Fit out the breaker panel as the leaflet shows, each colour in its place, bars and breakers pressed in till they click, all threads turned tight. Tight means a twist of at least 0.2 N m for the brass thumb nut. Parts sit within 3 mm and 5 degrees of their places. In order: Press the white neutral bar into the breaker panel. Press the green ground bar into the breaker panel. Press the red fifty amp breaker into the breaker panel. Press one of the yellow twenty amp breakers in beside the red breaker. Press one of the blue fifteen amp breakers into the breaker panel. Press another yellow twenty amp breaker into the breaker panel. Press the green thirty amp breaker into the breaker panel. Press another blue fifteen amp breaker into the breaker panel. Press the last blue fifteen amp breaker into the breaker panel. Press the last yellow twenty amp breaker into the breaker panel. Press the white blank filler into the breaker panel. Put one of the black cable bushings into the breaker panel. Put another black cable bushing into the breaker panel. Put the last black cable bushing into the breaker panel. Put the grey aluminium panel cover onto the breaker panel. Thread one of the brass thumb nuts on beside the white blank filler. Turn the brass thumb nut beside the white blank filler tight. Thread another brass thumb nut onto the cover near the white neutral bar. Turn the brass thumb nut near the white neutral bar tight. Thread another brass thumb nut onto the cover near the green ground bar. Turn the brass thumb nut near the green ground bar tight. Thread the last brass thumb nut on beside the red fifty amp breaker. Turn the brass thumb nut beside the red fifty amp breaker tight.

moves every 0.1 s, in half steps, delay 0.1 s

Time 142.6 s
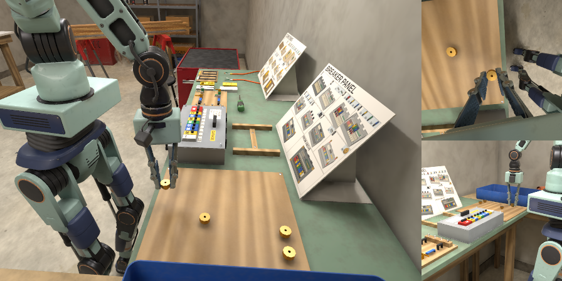C531 R476600375501600499404501470023e423460371

R498484568503400500500
R496482570503398500500
R495482568500400500500
R496482570500400500500
R498482571501398502500
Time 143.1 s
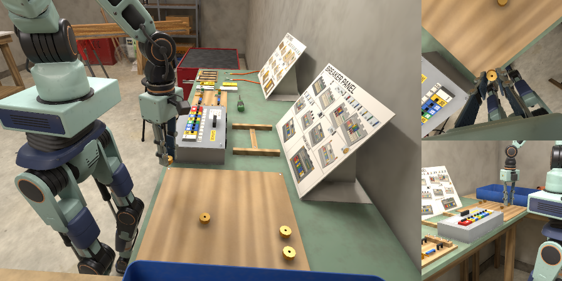C531 R475595394501600499468499405023e421460370

R496482570503400500500
R498484568503400500500e513522478
R495488568500402500500e522526476
R497492564500408500500e530526483
R499502550501428502500e533534478
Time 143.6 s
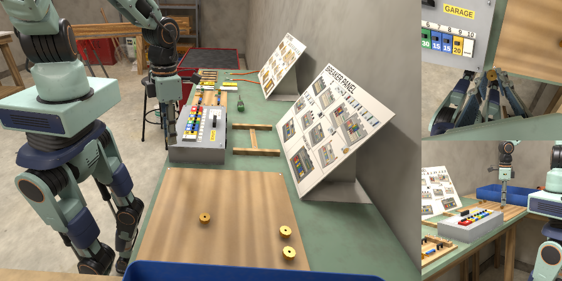C531 R474591413501600499557499418023e426465366

R499514533503452500500e532558456
R499516516502474499500e523552461
R499512506
hold
hold
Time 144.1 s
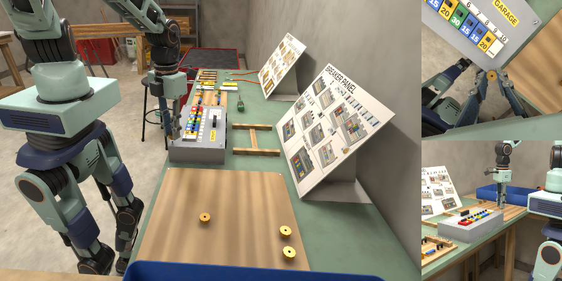C531 R474594419501600500580499440023e432474360

hold
R499504498
R499508498
R498510501
R500512500
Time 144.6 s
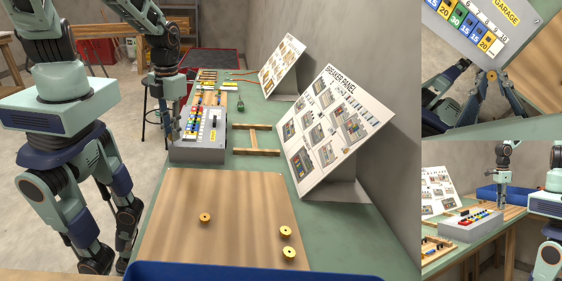C531 R474595419501600500580499440023e432474360

R500516500
R500518500
hold
hold
R500504500500548500500
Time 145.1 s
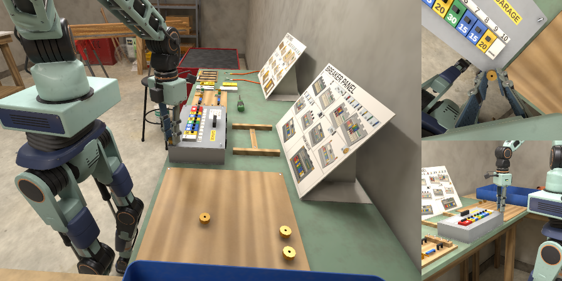C531 R474598419501600500580499440023e434475360

R500504500500596500500
R501504502500618500500e506468535
R498504501500620500500
R498504501500620500500
R498504501500620500500
